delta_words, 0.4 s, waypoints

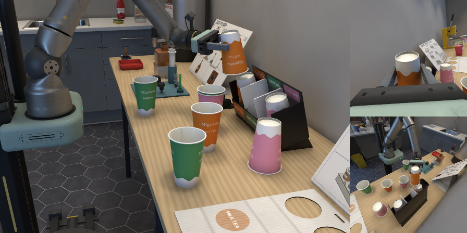R 181 225 1142, 80 -3 -60, -59 17 -79, 60. Camera 502, 0 39 92, 100 0 0

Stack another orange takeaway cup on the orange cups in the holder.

R right 24 down 13 away 7 tipnear 1 ccw 6 tipright 6 close 1
